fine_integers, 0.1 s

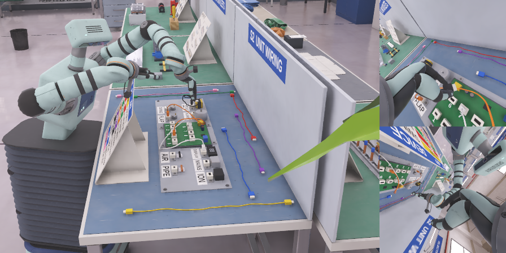R 509 -232 1151, 77 56 -31, -60 80 -4, 20, tips 13 17 104, 13 62 105, 6 37 63. L 605 67 958, 24 -20 -95, -12 -98 17, 9, tips 13 -22 105, 13 -50 106, 6 -38 53. Base. Camera 907 -1742 1660, -16 89 -42, 99 17 -2
50915,-23172,115133,-6261,17972,3945,1976,1299,1695,10442,1294,6209,10524,557,3653,6252,60534,6685,95761,29246,-1520,3696,908,1331,-2219,10469,1340,-4975,10558,551,-3800,5269,0,0,0

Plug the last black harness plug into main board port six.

50988,-23189,115085,-6258,17983,3939,1964,1329,1670,10442,1278,6241,10530,557,3656,6263,56391,6250,93168,30593,1514,1605,0,1427,-3796,9997,1579,-3498,9981,549,-3802,5259,1,2,1
